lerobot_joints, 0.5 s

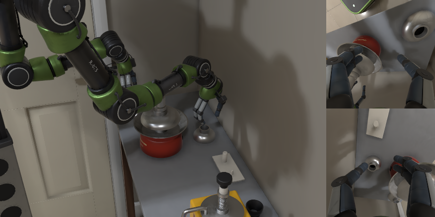R joints -14 18 74 -8 -54 -167, 629 -96 163, -2 0 -100, -100 -7 2, 57, tips 0 -38 146, 12 37 147, -12 36 146. L joints -6 -11 111 -21 -72 -115, 461 185 180, 11 -26 -96, 62 77 -14, 79, tips 0 47 145, 12 -47 147, -12 -50 147. Torso joints 815. Camera -176 -1160 1101, 41 72 -56, 86 -51 -2
{"right_j1.pos": -14.1, "right_j2.pos": 18.2, "right_j3.pos": 74.1, "right_j4.pos": -8.0, "right_j5.pos": -54.3, "right_j6.pos": -167.3, "right_grip.pos": 45, "right_thumb_x.pos": 0.0, "right_thumb_y.pos": -37.6, "right_thumb_z.pos": 145.5, "right_index_x.pos": 11.5, "right_index_y.pos": 37.1, "right_index_z.pos": 147.0, "right_middle_x.pos": -11.5, "right_middle_y.pos": 36.1, "right_middle_z.pos": 146.5, "left_j1.pos": -5.9, "left_j2.pos": -10.6, "left_j3.pos": 110.8, "left_j4.pos": -21.1, "left_j5.pos": -72.3, "left_j6.pos": -115.5, "left_grip.pos": 62, "left_thumb_x.pos": 0.0, "left_thumb_y.pos": 47.2, "left_thumb_z.pos": 145.5, "left_index_x.pos": 11.5, "left_index_y.pos": -47.3, "left_index_z.pos": 146.8, "left_middle_x.pos": -11.5, "left_middle_y.pos": -49.5, "left_middle_z.pos": 146.9, "t1.pos": 814.5}

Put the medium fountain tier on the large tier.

{"right_j1.pos": -14.1, "right_j2.pos": 18.2, "right_j3.pos": 74.2, "right_j4.pos": -8.1, "right_j5.pos": -54.3, "right_j6.pos": -167.3, "right_grip.pos": 45, "right_thumb_x.pos": 0.0, "right_thumb_y.pos": -37.8, "right_thumb_z.pos": 145.5, "right_index_x.pos": 11.5, "right_index_y.pos": 36.7, "right_index_z.pos": 146.9, "right_middle_x.pos": -11.5, "right_middle_y.pos": 36.8, "right_middle_z.pos": 146.3, "left_j1.pos": 3.6, "left_j2.pos": 1.1, "left_j3.pos": 85.3, "left_j4.pos": -26.1, "left_j5.pos": -57.1, "left_j6.pos": -132.3, "left_grip.pos": 61, "left_thumb_x.pos": 0.0, "left_thumb_y.pos": 47.3, "left_thumb_z.pos": 145.5, "left_index_x.pos": 11.5, "left_index_y.pos": -46.9, "left_index_z.pos": 146.9, "left_middle_x.pos": -11.5, "left_middle_y.pos": -47.0, "left_middle_z.pos": 146.9, "t1.pos": 814.5}
